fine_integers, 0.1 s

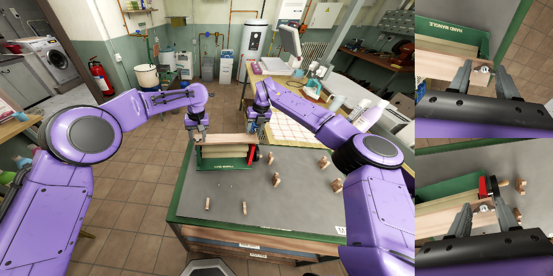R 625 -259 1061, 0 0 -100, -11 -99 0, 46. L 589 11 1063, 0 0 -100, 0 100 0, 46. Base. Camera 132 -5 1499, 72 -4 -69, -6 -100 0
62537,-25901,106054,31349,-1652,21,4646,58858,1079,106251,6,31411,51,4552,0,0,0

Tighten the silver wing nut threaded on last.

62565,-25850,106054,31379,-1233,22,4647,58865,1110,106211,-329,31410,59,4552,1,0,1
